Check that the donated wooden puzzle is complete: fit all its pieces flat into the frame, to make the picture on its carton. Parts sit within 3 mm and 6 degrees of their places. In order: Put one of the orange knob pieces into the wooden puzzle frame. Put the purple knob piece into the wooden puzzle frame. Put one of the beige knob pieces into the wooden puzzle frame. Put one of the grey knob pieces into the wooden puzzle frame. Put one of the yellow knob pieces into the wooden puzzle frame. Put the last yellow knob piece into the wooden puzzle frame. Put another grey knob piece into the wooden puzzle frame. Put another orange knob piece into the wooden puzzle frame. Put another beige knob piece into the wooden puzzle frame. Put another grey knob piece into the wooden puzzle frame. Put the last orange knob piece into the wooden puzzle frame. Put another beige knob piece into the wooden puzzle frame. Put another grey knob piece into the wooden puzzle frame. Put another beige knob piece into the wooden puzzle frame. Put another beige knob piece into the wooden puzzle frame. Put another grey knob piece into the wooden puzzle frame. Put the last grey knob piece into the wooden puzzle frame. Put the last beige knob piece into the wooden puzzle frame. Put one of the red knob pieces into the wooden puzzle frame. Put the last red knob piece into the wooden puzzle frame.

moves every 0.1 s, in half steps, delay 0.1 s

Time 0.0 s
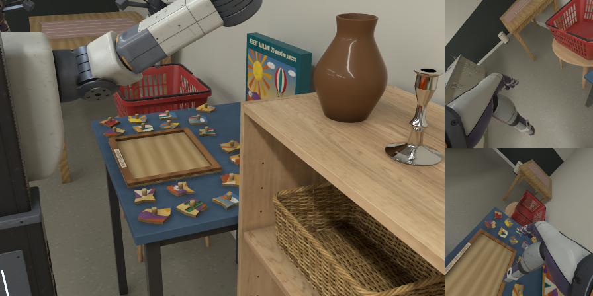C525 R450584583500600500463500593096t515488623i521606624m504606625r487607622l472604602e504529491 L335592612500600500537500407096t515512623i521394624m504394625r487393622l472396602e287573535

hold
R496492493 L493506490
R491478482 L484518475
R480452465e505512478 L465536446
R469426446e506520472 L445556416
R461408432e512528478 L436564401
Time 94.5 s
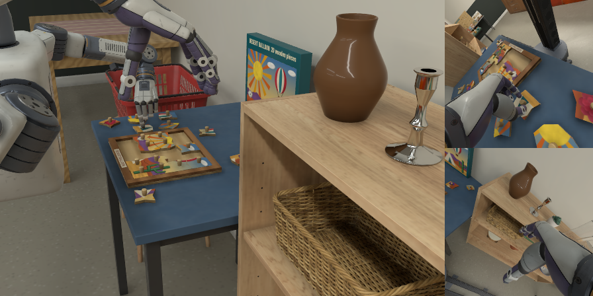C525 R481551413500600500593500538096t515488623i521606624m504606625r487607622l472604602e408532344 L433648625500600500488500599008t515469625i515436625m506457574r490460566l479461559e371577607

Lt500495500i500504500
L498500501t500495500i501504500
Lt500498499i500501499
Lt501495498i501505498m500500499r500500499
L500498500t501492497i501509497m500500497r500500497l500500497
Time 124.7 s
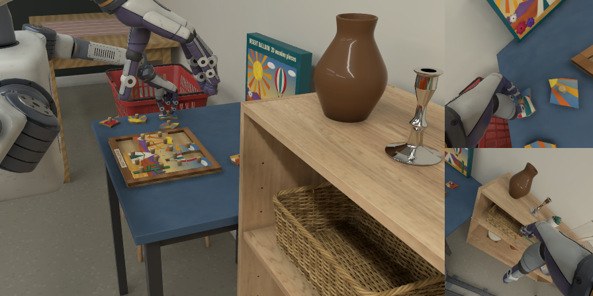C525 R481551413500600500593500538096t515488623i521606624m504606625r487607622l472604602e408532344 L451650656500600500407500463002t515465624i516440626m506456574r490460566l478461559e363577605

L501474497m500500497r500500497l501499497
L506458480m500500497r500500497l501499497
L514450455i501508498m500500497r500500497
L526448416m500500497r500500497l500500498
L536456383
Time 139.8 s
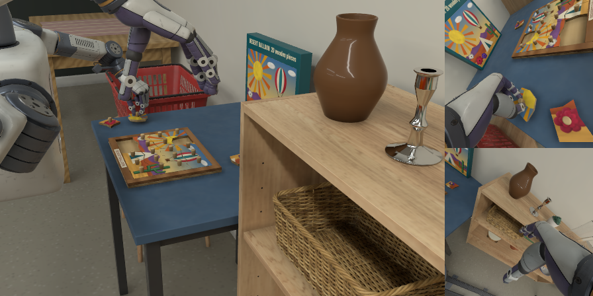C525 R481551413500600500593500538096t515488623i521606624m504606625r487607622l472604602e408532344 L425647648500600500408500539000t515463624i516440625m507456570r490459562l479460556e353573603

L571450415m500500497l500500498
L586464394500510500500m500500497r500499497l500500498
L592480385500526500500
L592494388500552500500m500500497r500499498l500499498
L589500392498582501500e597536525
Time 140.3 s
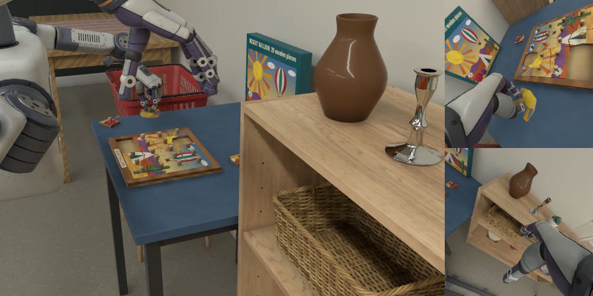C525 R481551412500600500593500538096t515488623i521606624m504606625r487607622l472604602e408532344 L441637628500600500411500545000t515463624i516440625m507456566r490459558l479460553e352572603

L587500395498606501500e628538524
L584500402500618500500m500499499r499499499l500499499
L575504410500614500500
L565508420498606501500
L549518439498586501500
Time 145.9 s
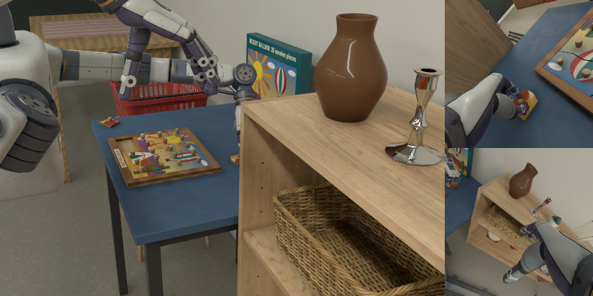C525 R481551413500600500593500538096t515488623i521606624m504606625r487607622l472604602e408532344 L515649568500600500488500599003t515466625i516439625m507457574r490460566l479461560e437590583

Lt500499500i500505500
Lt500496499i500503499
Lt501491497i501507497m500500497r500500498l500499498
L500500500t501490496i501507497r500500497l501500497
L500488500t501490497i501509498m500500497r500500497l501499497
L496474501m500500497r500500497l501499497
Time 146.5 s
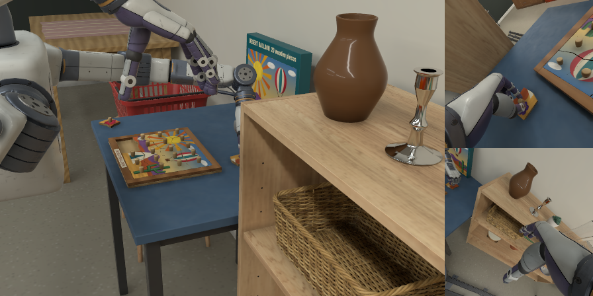C525 R481551413500600500593500538096t515488623i521606624m504606625r487607622l472604602e408532344 L515650568500600500488500599000t515463624i516440625m507457572r490460564l479461558e437590583

L481458503502492499500i502509497m500500497r500500497
L458450508502480499500m500500497r500500497l500500498
L425450513500464500500e388480585
L398456519498452501500i501509497m500500497r500499497l500500498e352474592
L377472520498442501500
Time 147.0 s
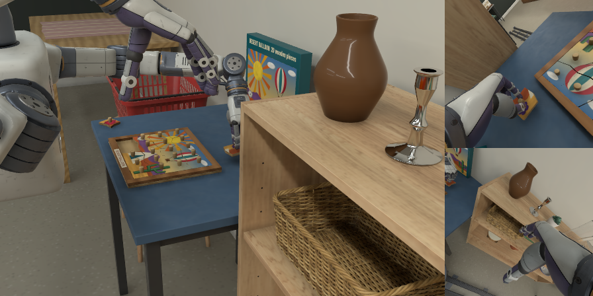C525 R481551413500600500593500538096t515488623i521606624m504606625r487607622l472604602e408532344 L508641569500600501476499597000t515463624i516441625m507456567r490460560l479460554e425587593

L366486521497436499500m500500497r500499498l500499498
L360498520497434499500
L358498521499434498500
L360500520498436501500m500499499r499499499l500499499
L362500519498436501500
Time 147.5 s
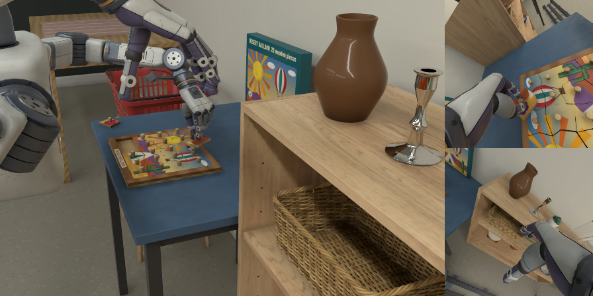C525 R481551413500600500593500538096t515488623i521606624m504606625r487607622l472604602e408532344 L477637574501600500432500573000t515463625i516441625m507456564r490459557l478459552e383581607

L360500520498434501500
L360500520498434501500r500498499
L367504520498438501500
L378510518498442501500e369444435
L404520515498454501500e406460444
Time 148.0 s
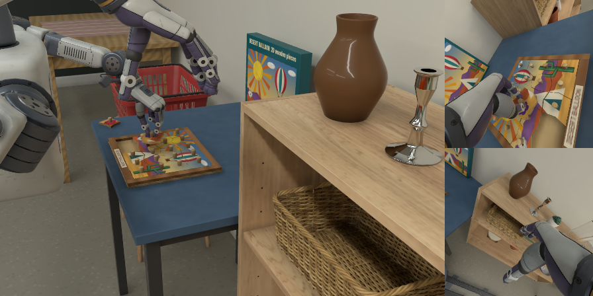C525 R481551413500600500593500538096t515488623i521606624m504606625r487607622l472604602e408532344 L444637578500600500404500529000t515463625i516441625m507455563r490457556l478458551e344568599

L433532510501468502500e442478462
L464534507501484502500
L486528504
L497516502
hold
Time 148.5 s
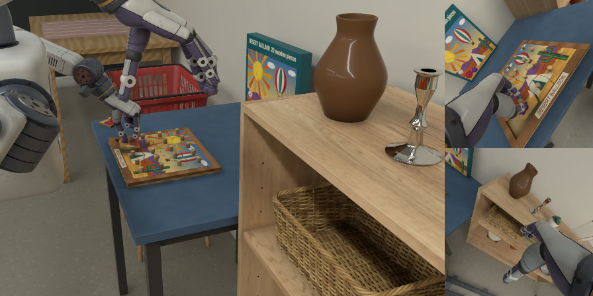C525 R481551413500600500593500538096t515488623i521606624m504606625r487607622l472604602e408532344 L430643580500600500400500505000t515463625i516441625m507455563r490457556l478458551e330562591

hold
hold
hold
L500502500500496500500
L499502498500492500500
L498508497
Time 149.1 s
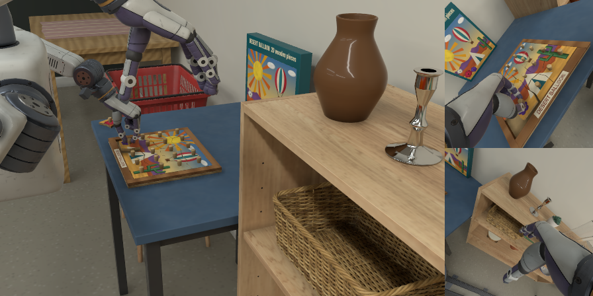C525 R481551413500600500593500538096t515488623i521606624m504606625r487607622l472604602e408532344 L430644581500600500400500505000t515463625i516441625m507455563r490457556l478458551e331563591

L499512498
L500514500
L500512500
L500510500
L499510498
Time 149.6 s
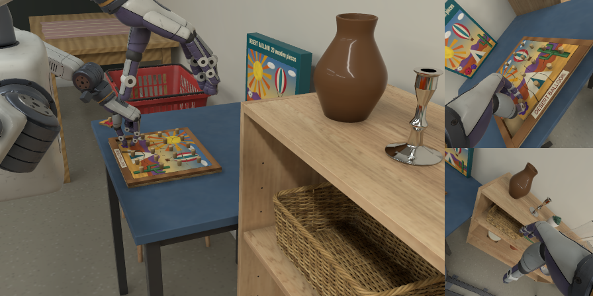C525 R481551413500600500593500538096t515488623i521606624m504606625r487607622l472604602e408532344 L429646580500600500400500502000t515463625i516441625m507455563r490457556l478458551e332563592

hold
hold
L500502500
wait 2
L500500500t501495499i501504499
Lt500499500i500501500
Lt500502500i500498500
L500500500t500504500i499496500
L500498500t500510500i499491500m500500502r500501502l500501501
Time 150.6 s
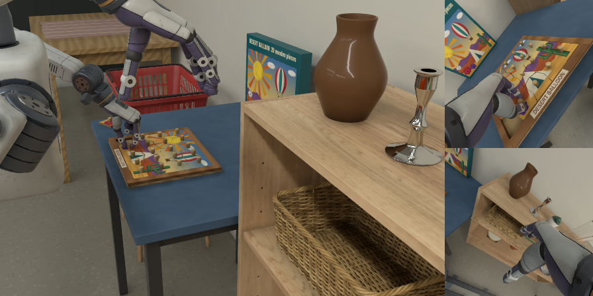C525 R481551413500600500593500538096t515488623i521606624m504606625r487607622l472604602e408532344 L429647580500600500400500502002t515465625i516439626m507455563r490457556l478458551e332563592

L500494500i499493500m500503504r500504504l500500503
L500482500t500505500i500497500m500501507r500501505l500501503
L499468503m499500506r500501503l501502506
L491458520500494500500i500501500m500500503r500499504
L481456544500484500500m500500502l500500503
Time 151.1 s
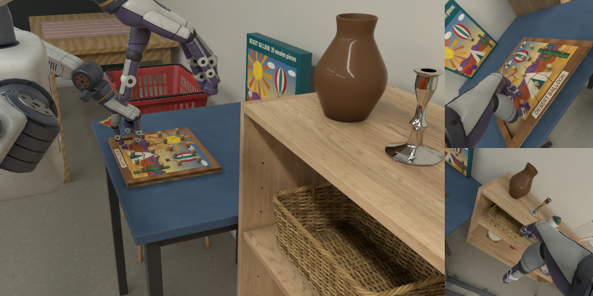C525 R481551413500600500593500538096t515488623i521606624m504606625r487607622l472604602e408532344 L429645580500600500400500502014t515474625i515432626m507457570r490459561l478460555e331563591

L464464583500470500500m500500502r500500503l500500502e452482460
L448474618500460500500m500500502r500500502
L439488638500456500500m500500502
L435496642500458500500r500501501
L437500641500468500500m500499502r500501501e485498484
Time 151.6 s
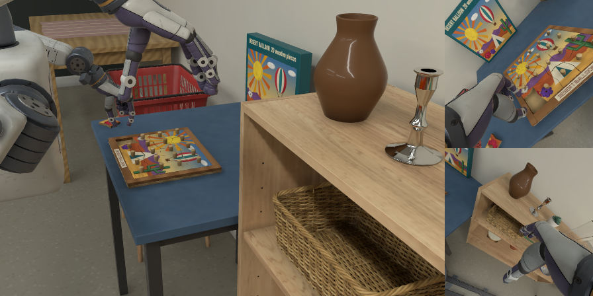C525 R481551413500600500593500538096t515488623i521606624m504606625r487607622l472604602e408532344 L420637600500600500402500478014t515474625i515432626m507457573r490459565l478461559e322558583

L439502638500478500500e491514494
L442516631r500500501
L448530618
L460538588
L474534560
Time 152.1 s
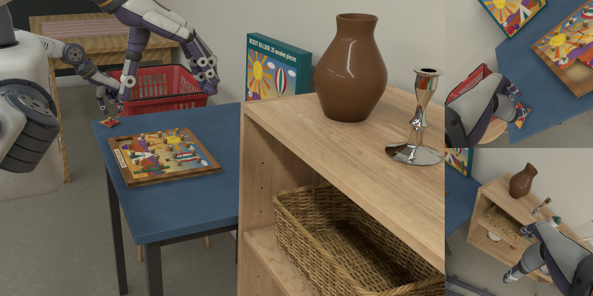C525 R481551413500600500593500538096t515488623i521606624m504606625r487607622l472604602e408532344 L406640631500600499407500463014t515474625i515432626m507456574r490460566l478461559e320561582

L488522529
hold
hold
hold
L499516498t500493500i500505500
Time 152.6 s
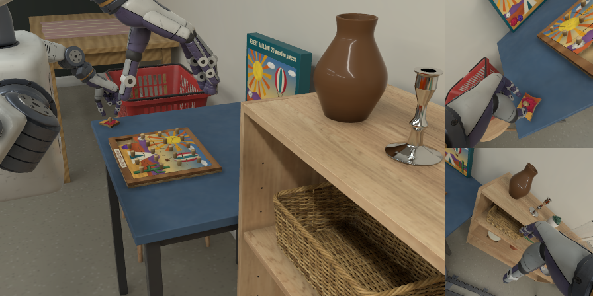C525 R481551413500600500593500538096t515488623i521606624m504606625r487607622l472604602e408532344 L402644639500600500407500463014t515474625i515432626m507456574r490460566l478461559e322564584

L499530498
L500532500t500494500i500506500
L501522502t500494500i500506500
L500510500t500494500i501506500
Lt500494500i501506500
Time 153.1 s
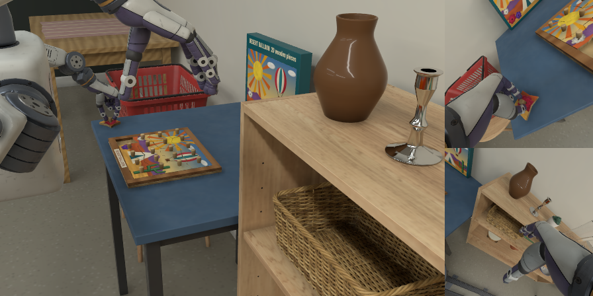C525 R481551413500600500593500538096t515488623i521606624m504606625r487607622l472604602e408532344 L402649639500600500407500463003t515466625i515439626m507456575r490460566l478461559e323565585

Lt501495498i501505498m499500499
Lt501492496i501509496m500500497r500500497l501500498
Lt501490496i501510496
L500498500i501509497m500500497r500500497l501499497
L500488500m500500497r500500497
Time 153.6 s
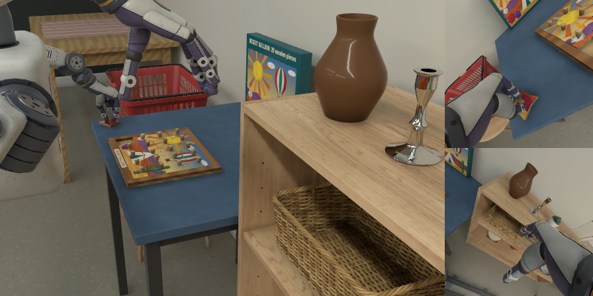C525 R481551413500600500593500538096t515488623i521606624m504606625r487607622l472604602e408532344 L402650639500600500407500463001t515465624i516442625m507456572r490460564l479461558e323565585

L502474496m500500497r500500497l500500498
L510460479m500500497r500500497l500500498
L522450453
L540448414m500500497r500499497l500499498e484466479
L554454386500498500500e488464482
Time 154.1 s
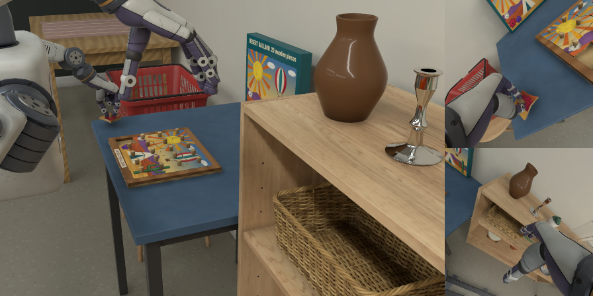C525 R481551413500600500593500538096t515488623i521606624m504606625r487607622l472604602e408532344 L404643636500600500407500463001t515465624i516442625m507456568r490460560l479460554e321562583

L559472378500490500500m500500497r500499498l500499498e496476491
L554488388500478500500e499496498
L545500411498464501500t502491497m500499497r500499498l500499498e504518509
L538502427499450498500e511534517
L530500440499442498500e521542525
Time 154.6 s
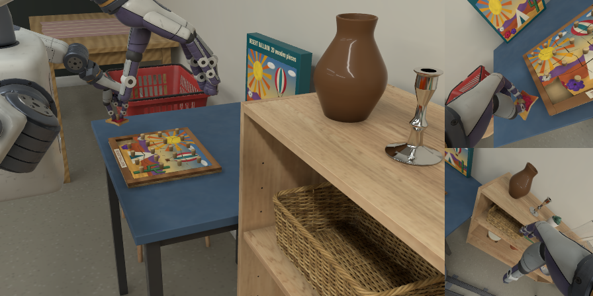C525 R481551413500600500593500538096t515488623i521606624m504606625r487607622l472604602e408532344 L416637610499600500412499452001t515464624i516442625m507455564r490458557l478458552e320558581

L529500443500430500500
L529498443500418500500
L526504452500414500500
L520510465500418500500
L510522479501434502500
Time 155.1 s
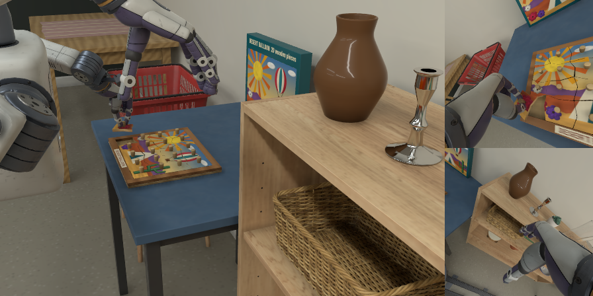C525 R481551413500600500593500538096t515488623i521606624m504606625r487607622l472604602e408532344 L423637596501600500453500412001t515464624i516442625m507455563r490458556l478458551e332568592

L505532490501454502500
L499534496499476503500
L499528498498490501500
L500516500
hold
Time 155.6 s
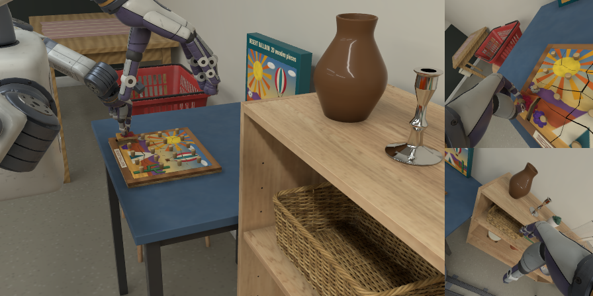C525 R481551413500600500593500538096t515488623i521606624m504606625r487607622l472604602e408532344 L425643594500600500485500401001t515464624i516442625m507455563r490458556l478458551e347571601

L500502500501500502500
hold
hold
L497502499500496500500
L496504498500494500500
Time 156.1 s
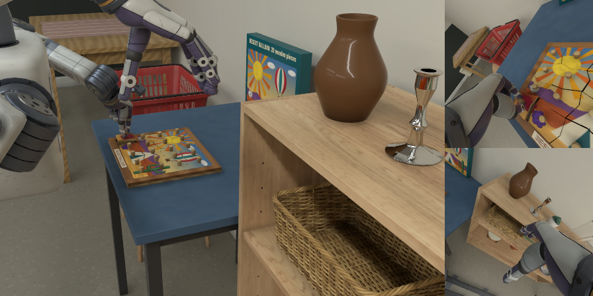C525 R481551413500600500593500538096t515488623i521606624m504606625r487607622l472604602e408532344 L425644594500600500485500401001t515464624i516442625m507455563r490458556l478458551e348572601

L497510499
L499514498
L500514500
L500512500
L500512500
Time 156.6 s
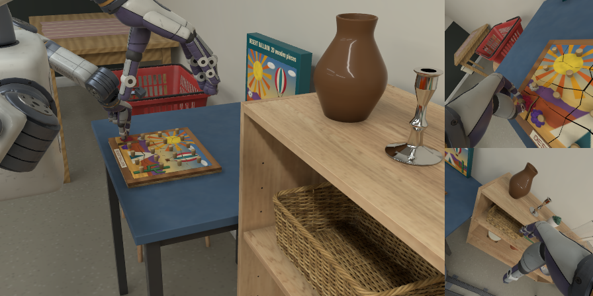C525 R481551413500600500593500538096t515488623i521606624m504606625r487607622l472604602e408532344 L424646593500600500488500401001t515464624i516442625m507455563r490458556l478458551e350572602

L500512500
hold
L500502500
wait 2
Lt500495499i501504499
L500500500t500500501i500501500
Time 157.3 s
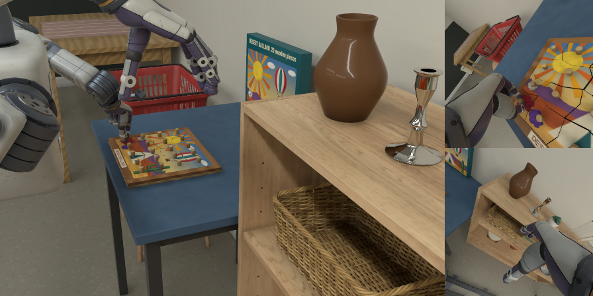C525 R481551413500600500593500538096t515488623i521606624m504606625r487607622l472604602e408532344 L424648593500600500488500401002t515465625i516441626m507455563r490458556l478458551e350572602

Lt500502500i500498500
L500500500t500504500i499496500
L500498500t500508499i499492499m500500502r500501502l500501501
L500494500i499493500m500503504r500501506l501503503
L500480500i500496500m500500505r500501505l500502504
L500468500500502500500m500502505l500500505
L500458500500514500500m500500507r500500502l500501504
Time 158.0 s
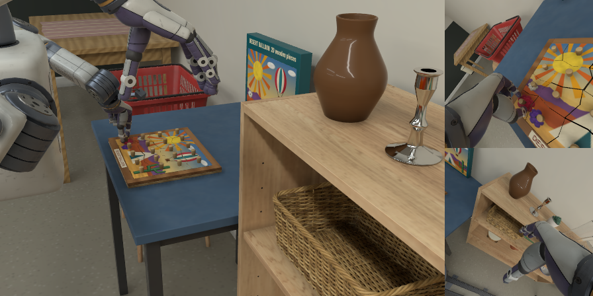C525 R481551413500600500593500538096t515488623i521606624m504606625r487607622l472604602e408532344 L424647593500600500488500401014t515473624i515433625m507457566r491459561l478460554e350572602

L499456503500532500500l501501504
L500464507497560499500r500500502e412484457
L499474510499584498500m499499502r500500502
L500486519499600498500l500500501
L499492527500602500500r499500502
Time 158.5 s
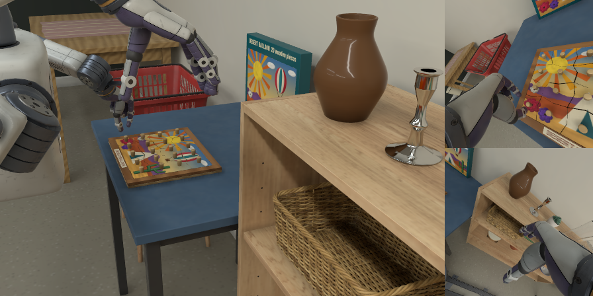C525 R481551413500600500593500538096t515488623i521606624m504606625r487607622l472604602e408532344 L424638594500600499455499411014t515474624i515433625m506457573r491459564l479461559e335569595

L499498534500590500500e452452460
L500500536501578497500e487434480
L501500538498570497500r500500501e511424495
L501500538499562498500e525432505
L502500539501552497500
